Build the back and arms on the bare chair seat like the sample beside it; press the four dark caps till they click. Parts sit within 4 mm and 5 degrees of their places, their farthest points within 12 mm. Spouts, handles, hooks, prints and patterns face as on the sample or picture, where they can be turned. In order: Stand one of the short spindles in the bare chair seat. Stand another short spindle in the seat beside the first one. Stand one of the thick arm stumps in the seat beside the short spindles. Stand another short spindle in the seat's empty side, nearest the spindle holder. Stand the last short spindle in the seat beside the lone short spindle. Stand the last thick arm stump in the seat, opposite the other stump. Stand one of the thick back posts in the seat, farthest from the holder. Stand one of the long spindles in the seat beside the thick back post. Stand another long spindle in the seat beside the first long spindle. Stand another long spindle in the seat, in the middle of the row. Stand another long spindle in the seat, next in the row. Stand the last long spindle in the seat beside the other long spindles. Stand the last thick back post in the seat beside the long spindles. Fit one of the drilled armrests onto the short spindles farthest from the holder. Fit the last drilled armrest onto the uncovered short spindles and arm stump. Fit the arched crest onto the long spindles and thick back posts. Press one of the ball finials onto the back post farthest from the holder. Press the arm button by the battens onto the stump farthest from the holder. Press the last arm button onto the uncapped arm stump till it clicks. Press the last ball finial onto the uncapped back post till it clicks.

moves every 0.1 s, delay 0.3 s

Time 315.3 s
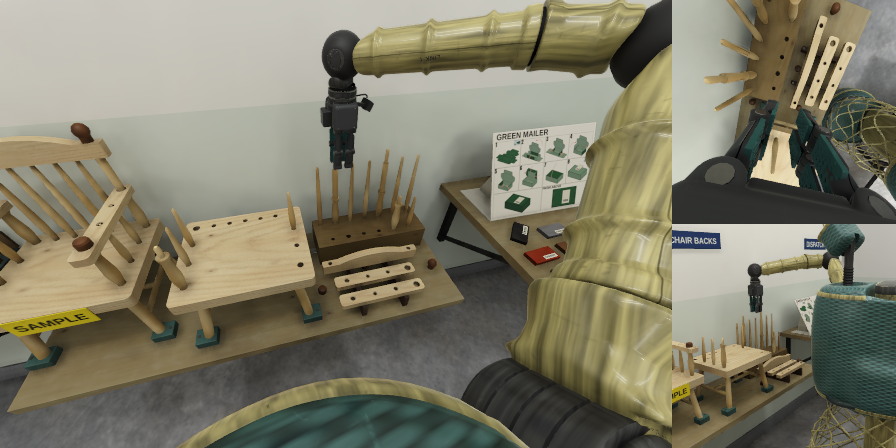C543 R510585401500600500524501403027e616517345 E476543

R547518519
R546520518
R545522517
R545523518
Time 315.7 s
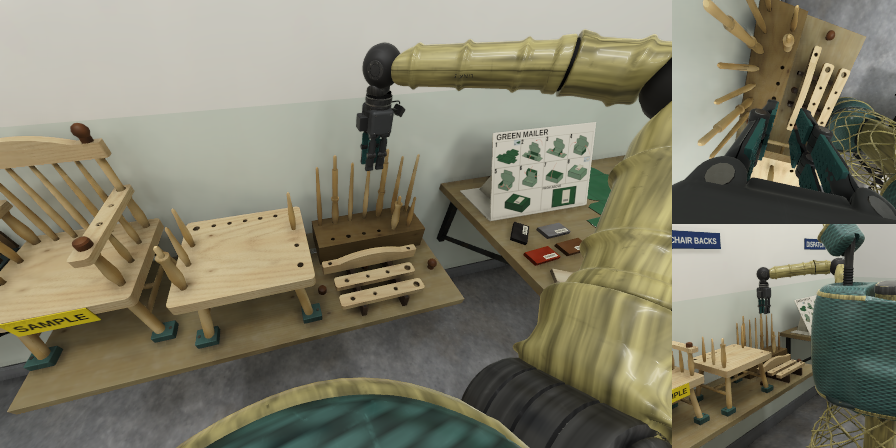C543 R531592410500600500524501403027e630527340 E476543

R544524518
R543525517
R542528516500500499500
R540530516
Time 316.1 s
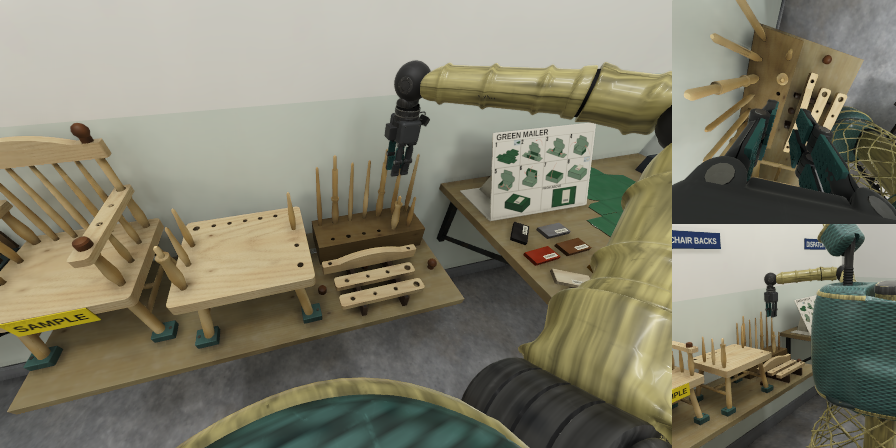C543 R552602418500600500524500403027e640538336 E476543

R534534514
R527536511
R516531506
R507523501
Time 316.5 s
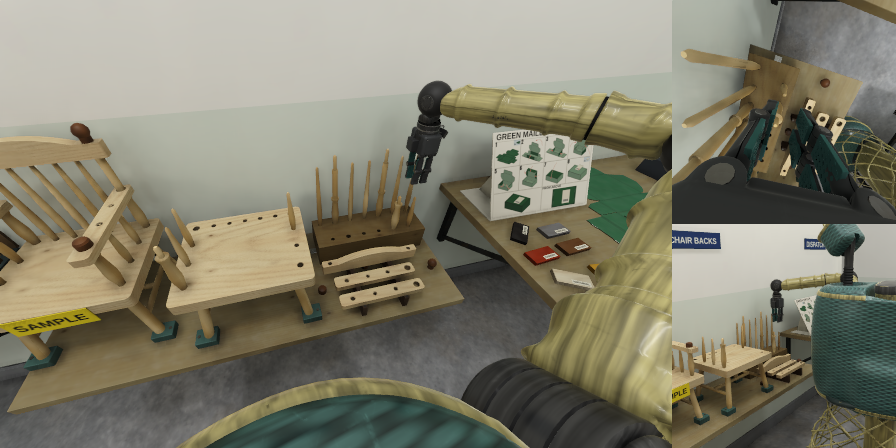C543 R569616425500600500524500403027e646547333 E476543

R501513499
R499506499
R498502500
R497500500
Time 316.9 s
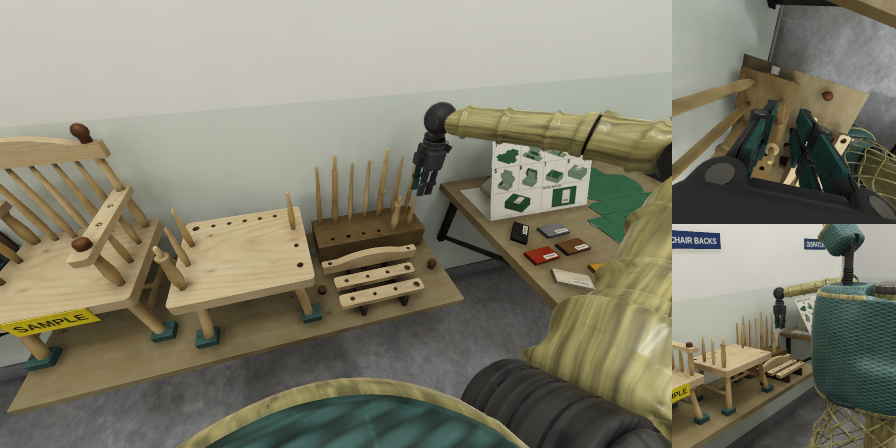C543 R574628427500600500524500403027e647551333 E476543

hold
hold
hold
hold
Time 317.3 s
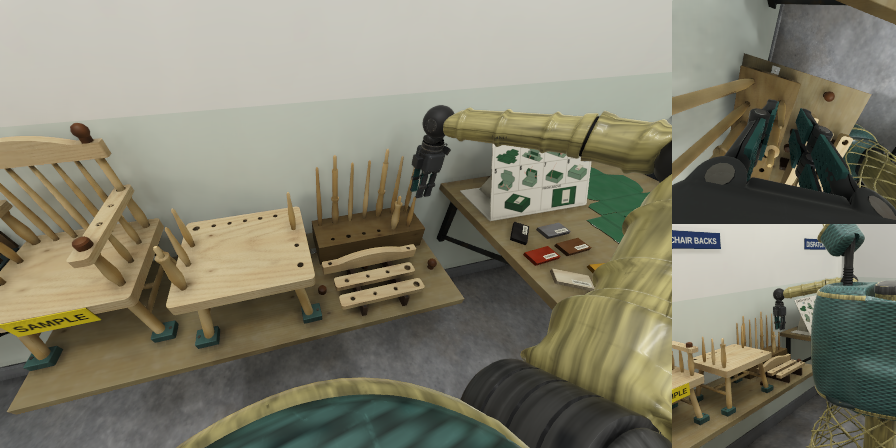C543 R574628427500600500524500403027e647550333 E476543

R500507500
R501515500
R501519500e500509503
R500518499500500501500e500509503
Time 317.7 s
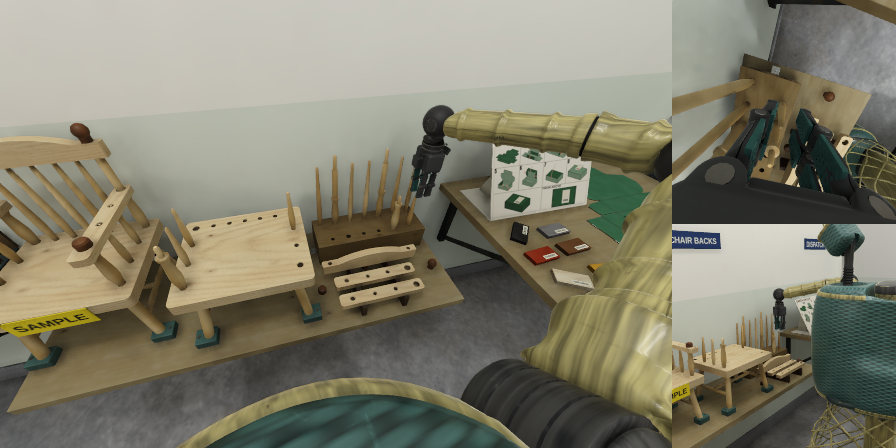C543 R574629428500600500524500403027e647551334 E476543

R499514499
R499510499
R499506499
hold
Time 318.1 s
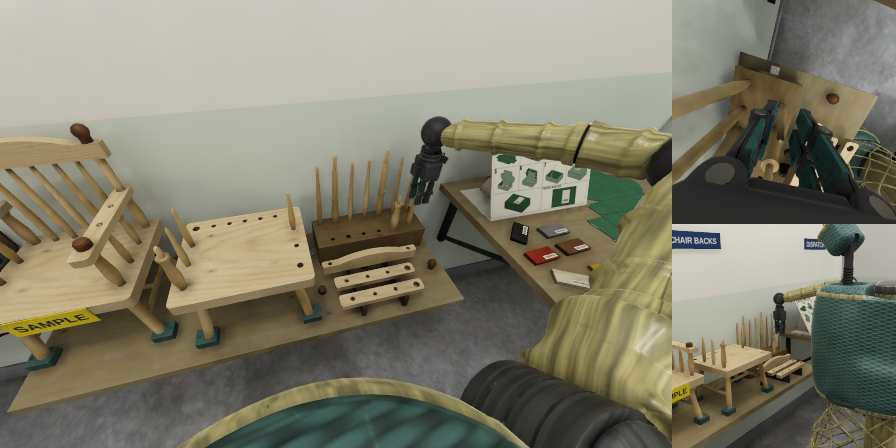C543 R574637427500600500524500403027e646554334 E476543

R500499500
R500499500500500500473
hold
hold
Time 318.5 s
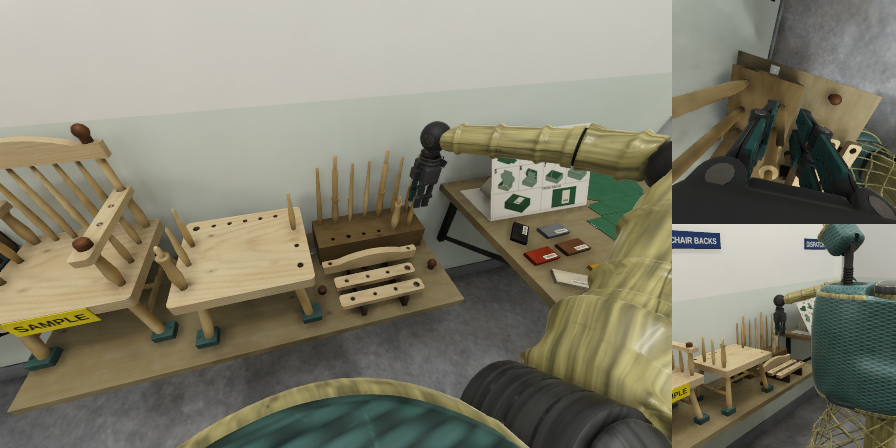C543 R574639428500600500524500403027e646554335 E476543

hold
hold
hold
R499497499
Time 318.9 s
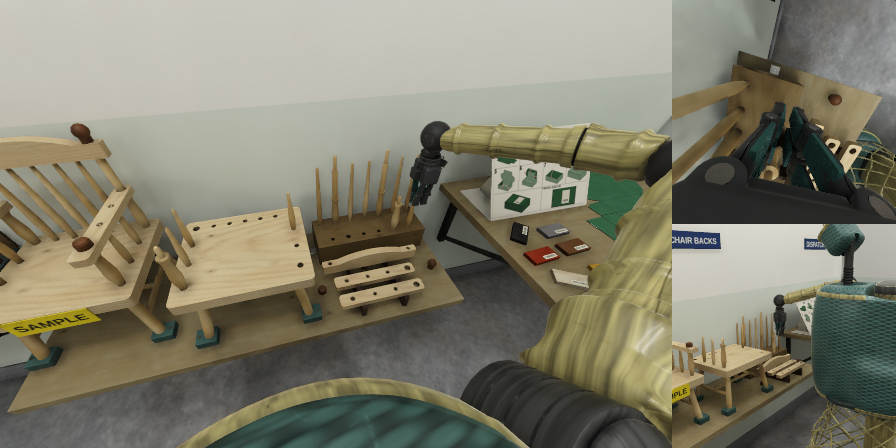C543 R574639428500600500524500403009e646554335 E476543

R499488499
R499476499
R499464497
R498456492
R493455481
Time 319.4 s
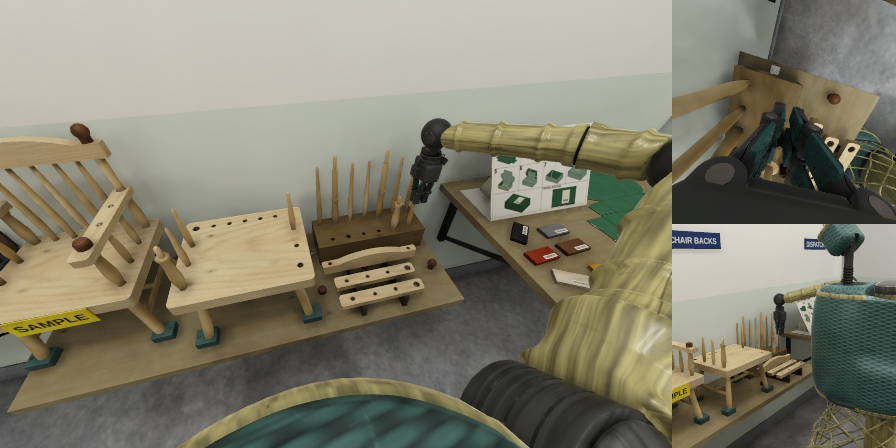C543 R574634427499600500524500403009e647553334 E476543

R487458472
R480462468
R473465467
R467469470
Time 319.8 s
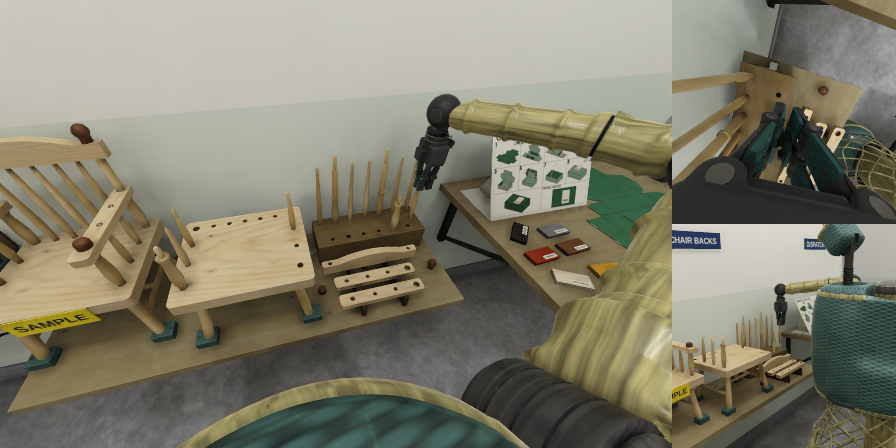C543 R571615420500600501524501403009e651552329 E476543

R463471472
R459473475
R456474477
R453477479
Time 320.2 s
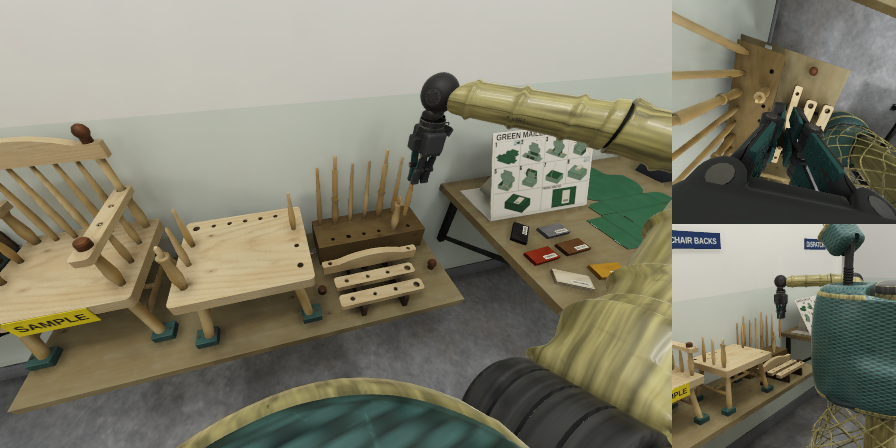C543 R558601407500600501524501403009e650546328 E476543

R452479480
R452481480
R450482480
R449484480e468473515
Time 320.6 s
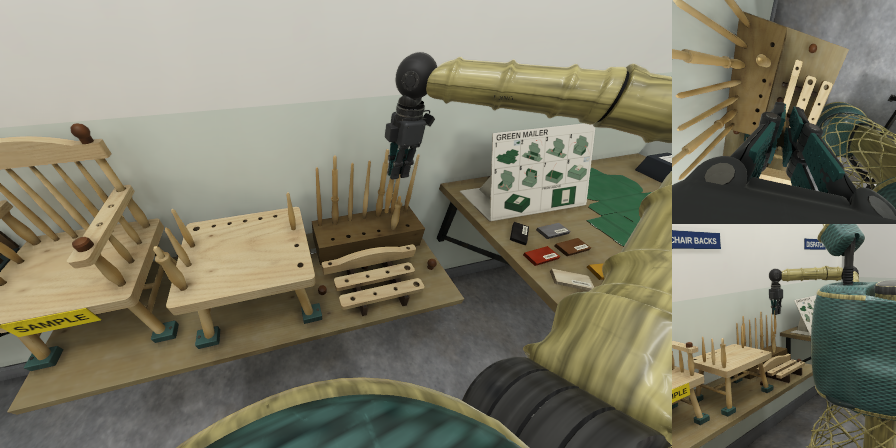C543 R539591397500600501524500403009e641533333 E476543

R449486480
R450488480
R450490479
R449494477
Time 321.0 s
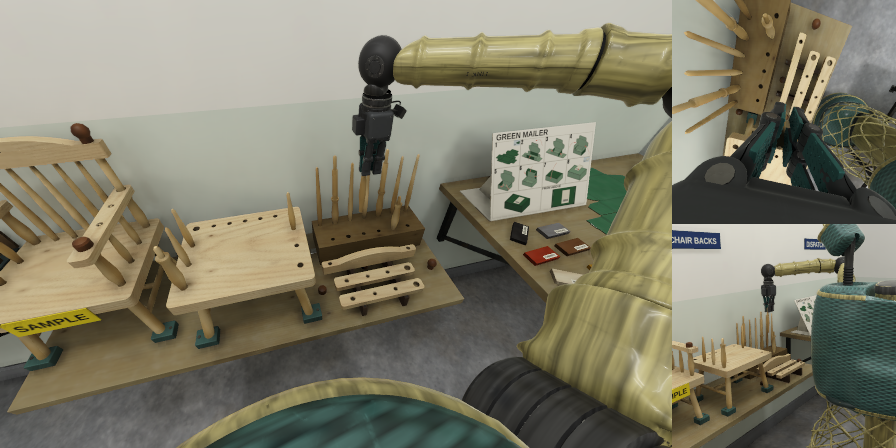C543 R518584389500600500524500403009e627521339 E476543

R449497477
R450503476
R452509476
R459518479
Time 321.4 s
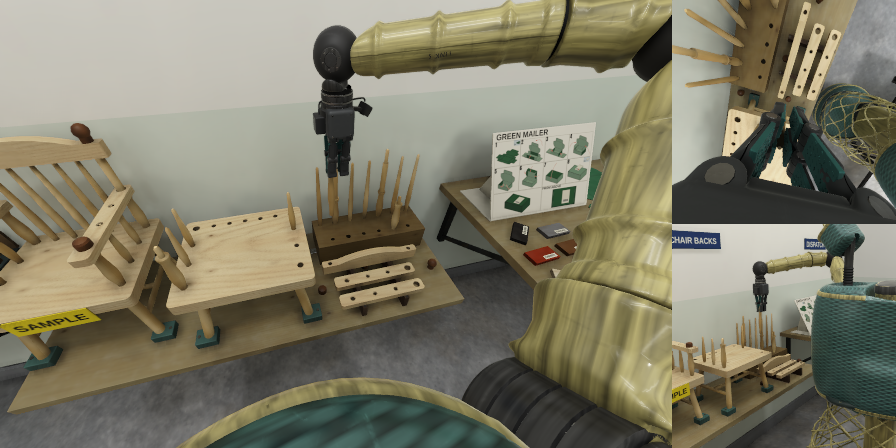C543 R496581379500600500524500403009e610509344 E476543

R467526483
R480526489
R492521495
R498514498
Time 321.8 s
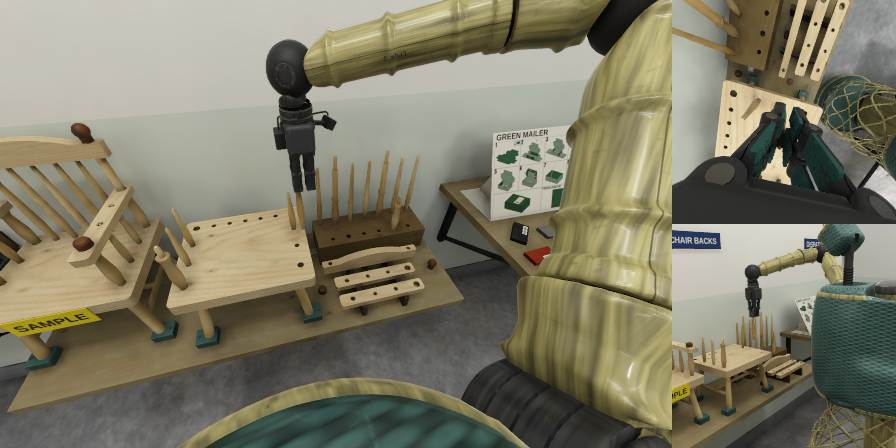C543 R478588370500600500524500403009e594504349 E476543

R500509499500500500500
hold
hold
hold
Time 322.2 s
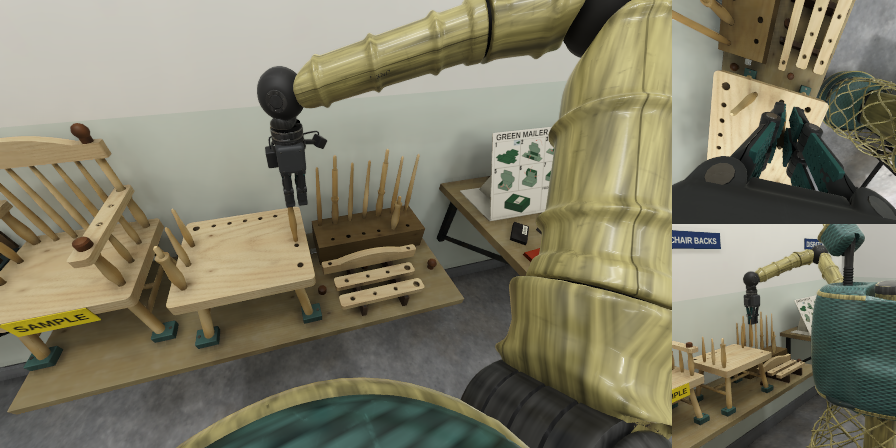C543 R476594369500600500524500403009e591506351 E476543

hold
hold
R500504501
R500508501
R500510501
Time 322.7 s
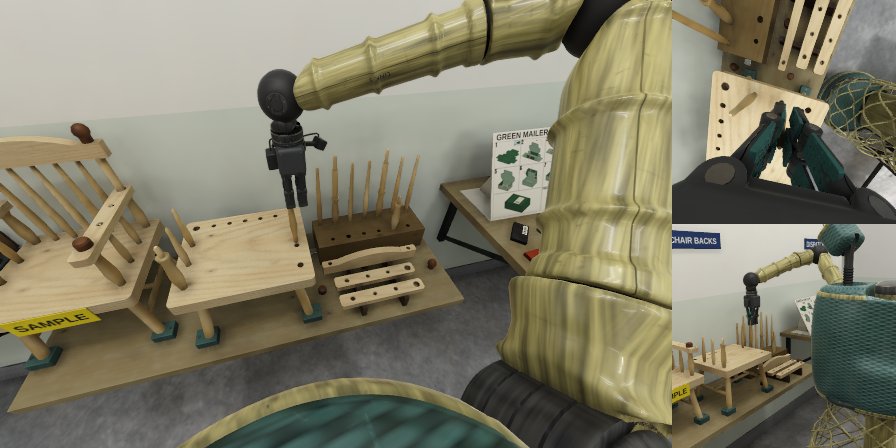C543 R476595369500600500524500403009e591506351 E476543

R500510500
R500510499
R500512499
R499516499
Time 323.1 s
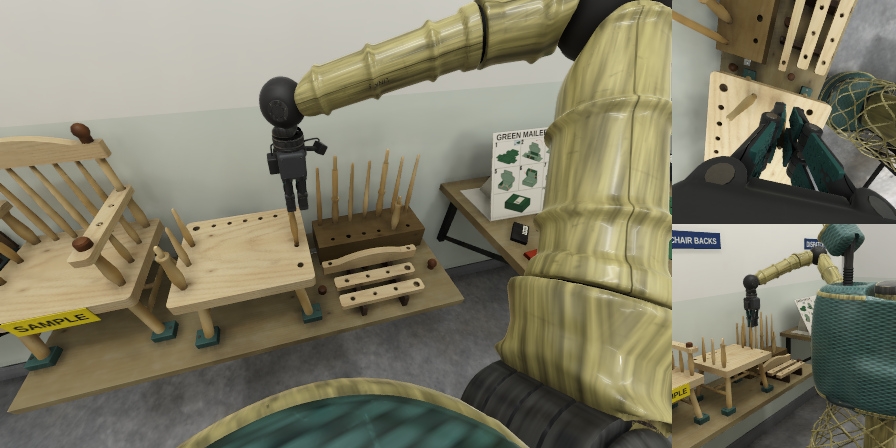C543 R476599369500600500524500403009e591507353 E476543

R500523500
R502526500
R502525501
R502518500
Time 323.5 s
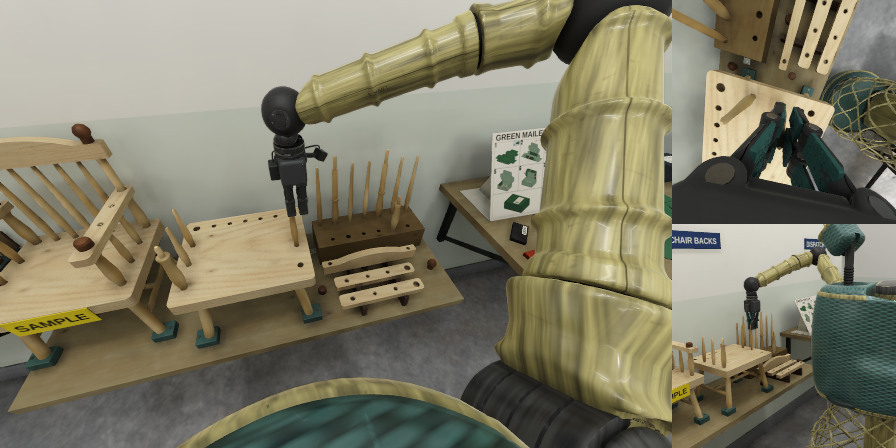C543 R476603370499600500524501403009e590509354 E476543

hold
hold
hold
R500508500
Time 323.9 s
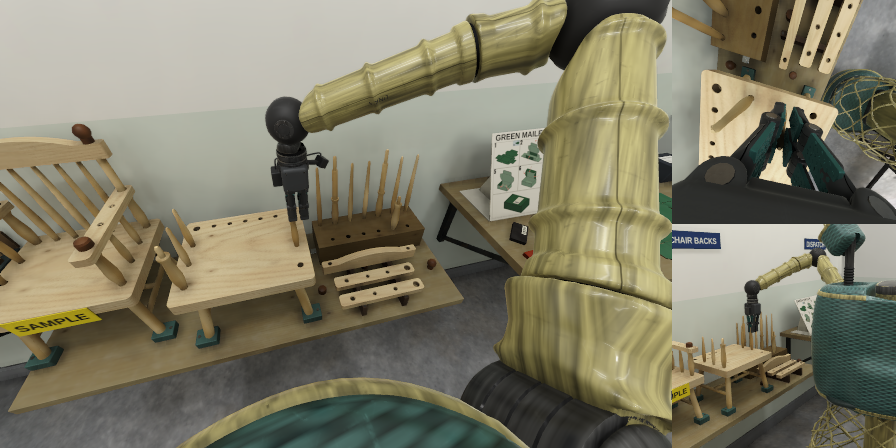C543 R476606370498600500524501403009e591510355 E476543

R500502500500500497518
R500501500
hold
hold
R500497500
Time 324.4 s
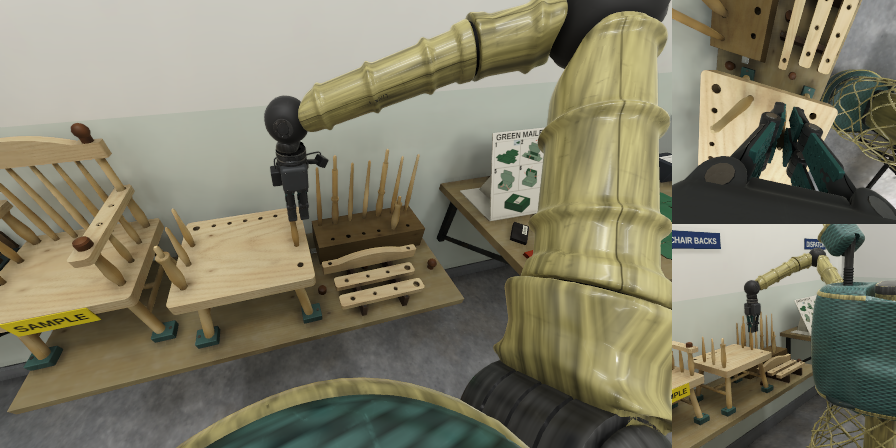C543 R476605369499600500524500403015e590509354 E476543

R500488500
R500477500
R503466502
R509460506
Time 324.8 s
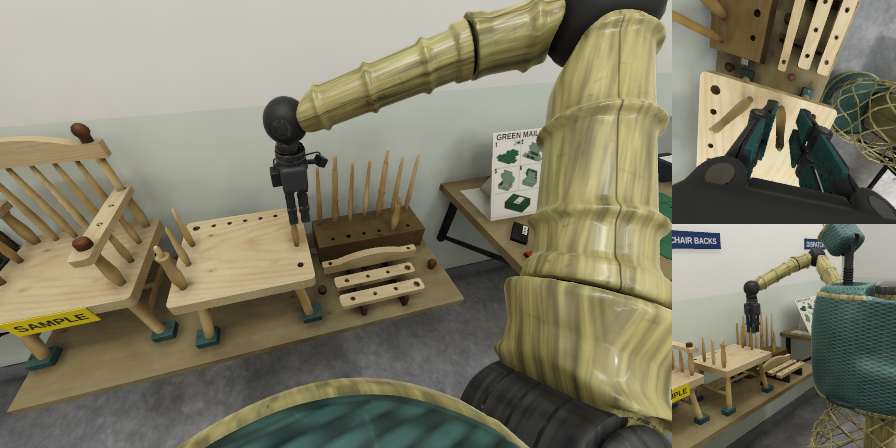C543 R477605369500600500524500403027e590508354 E476543

R522464515
R534474522
R542486527
R545495529
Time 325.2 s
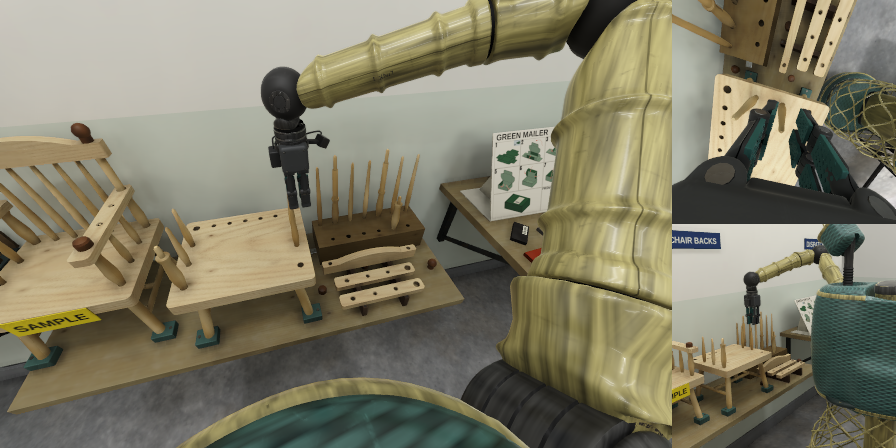C543 R480590372500600501524501403027e597505349 E476543

R545503529
R545508530
R544511529
R545514529e529526494
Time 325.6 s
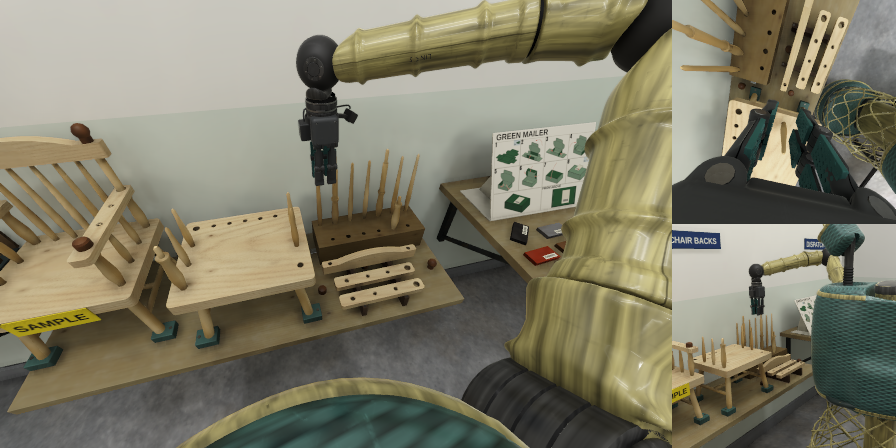C543 R498584384500600500524500403027e614513344 E476543

R544516528
R543518528
R542520528
R541522527
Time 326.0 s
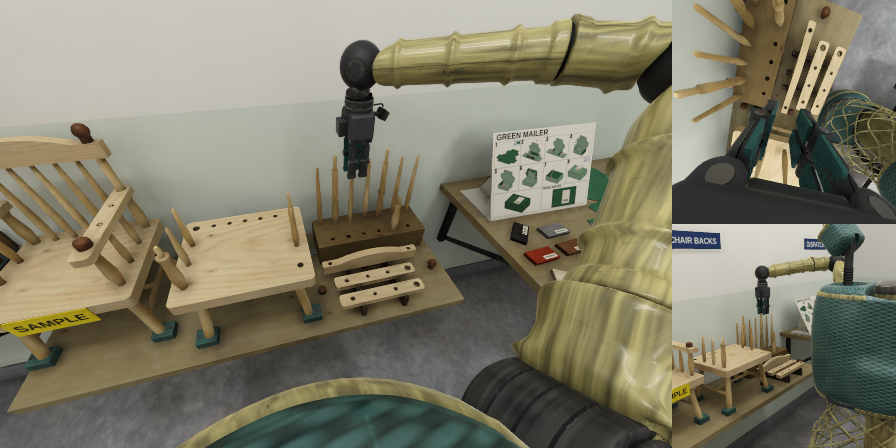C543 R518589397500600500524500403027e627524341 E476543

R541524526500500499500
R540526526
R538529526
R536531524
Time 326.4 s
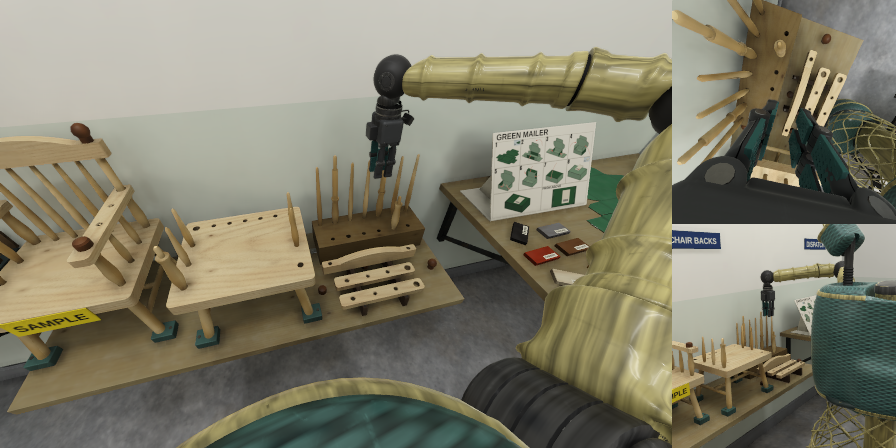C543 R537598409499600500524500403027e636533338 E476543

R531536520
R524538516
R514532510
R505523504
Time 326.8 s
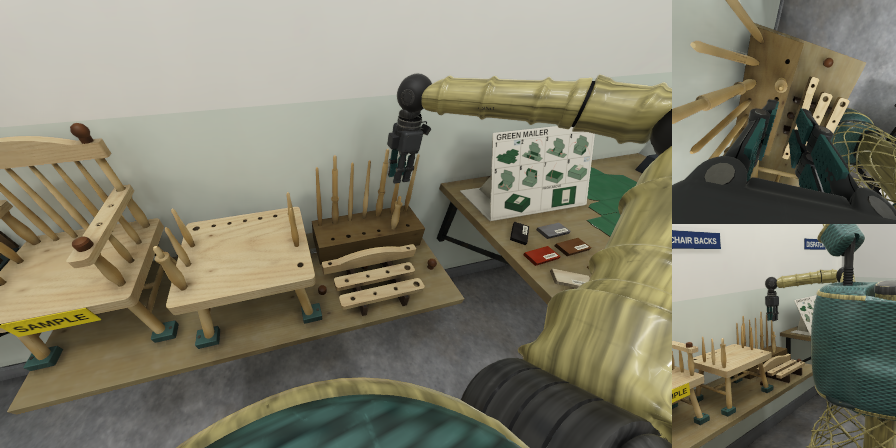C543 R554611420500600499524500403027e640542337 E476543

R501513500
R500507499
R499503499
hold
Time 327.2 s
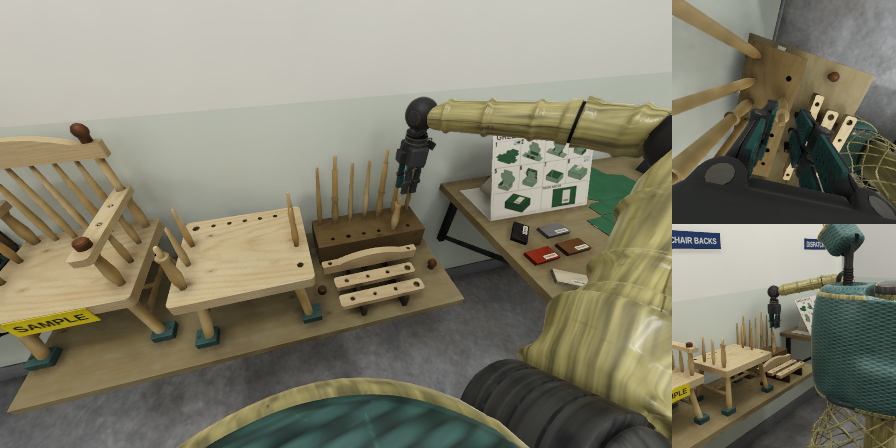C543 R559624424500600500524500403027e641545338 E476543

hold
hold
R499506500
R499514499
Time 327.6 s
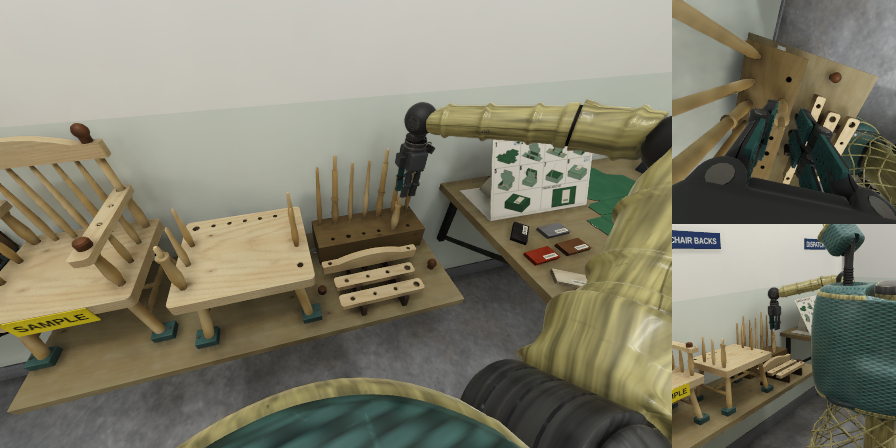C543 R559625424500600500524500403027e641546338 E476543

R499517499
R499516499
R499514499
R500510499
